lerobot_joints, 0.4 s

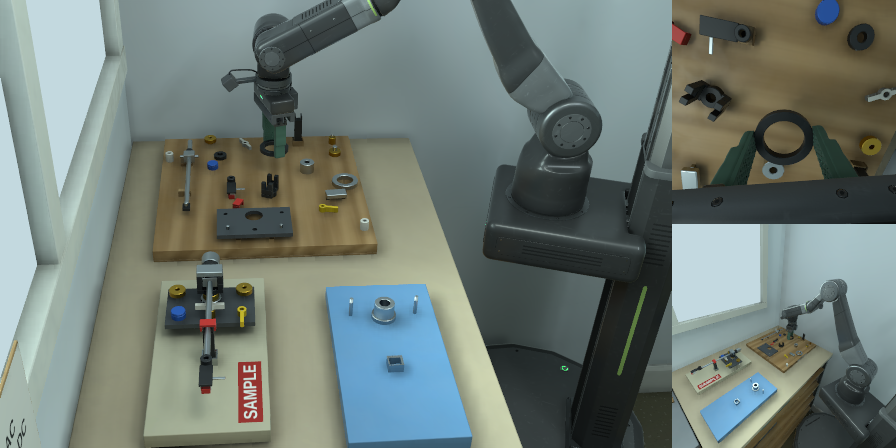R joints -16 44 76 -1 60 -21, 611 86 88, 0 -1 -100, 60 -80 1, 55. Torso joints 462. Base. Camera 162 1512 888, 18 -81 -55, -97 -24 4
{"j1.pos": -15.8, "j2.pos": 44.4, "j3.pos": 75.5, "j4.pos": -0.6, "j5.pos": 60.1, "j6.pos": -20.6, "grip.pos": 50, "t1.pos": 462.2, "forward.pos": 0.0, "left.pos": 0.0, "turn_left.pos": 0.0}

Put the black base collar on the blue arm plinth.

{"j1.pos": -27.7, "j2.pos": 39.5, "j3.pos": 84.0, "j4.pos": -0.2, "j5.pos": 56.7, "j6.pos": -12.0, "grip.pos": 41, "t1.pos": 462.1, "forward.pos": -0.1, "left.pos": 0.0, "turn_left.pos": 0.0}
